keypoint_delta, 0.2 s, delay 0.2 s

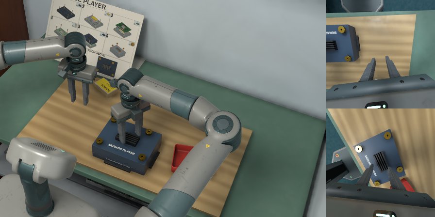R -30 1296 1106, 0 100 0, 81 0 58, 54. L -224 1287 1262, 0 100 0, -96 0 28, 38. Base. Camera 2214, 5 72 69, 100 -7 0

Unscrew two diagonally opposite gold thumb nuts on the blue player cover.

R521498468493499577505500425 L564506474499499497500499501 B500500500
